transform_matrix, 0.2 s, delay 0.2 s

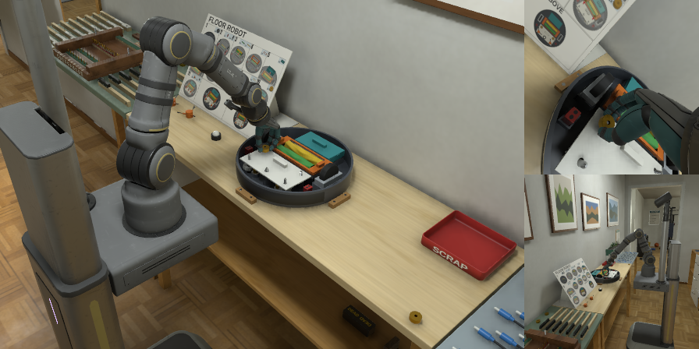R 465 70 69, -15 2 -99, 99 -2 -15, 18, tips 13 24 104, 20 54 105, 6 55 105. Base. Camera -392 -913 922, 53 61 -59, 76 -65 1
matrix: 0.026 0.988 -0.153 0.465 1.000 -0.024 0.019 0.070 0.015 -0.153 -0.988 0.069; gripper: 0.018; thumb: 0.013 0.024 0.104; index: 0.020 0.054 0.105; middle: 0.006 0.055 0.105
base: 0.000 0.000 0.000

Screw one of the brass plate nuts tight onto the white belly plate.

matrix: 0.798 0.596 -0.089 0.466 0.602 -0.789 0.123 0.069 0.003 -0.151 -0.988 0.070; gripper: 0.003; thumb: 0.014 0.039 0.099; index: 0.019 0.047 0.102; middle: 0.005 0.046 0.101
